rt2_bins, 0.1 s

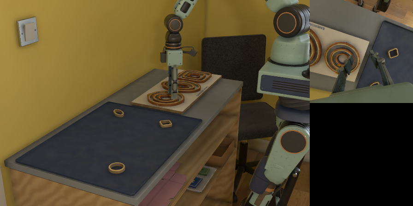R 466 45 87, -1 1 -100, -55 83 1, 60. Base. Camera -189 1521 693, 41 -83 -38, -89 -45 0

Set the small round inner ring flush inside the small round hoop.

0 127 146 128 129 128 125 144 128 128 128
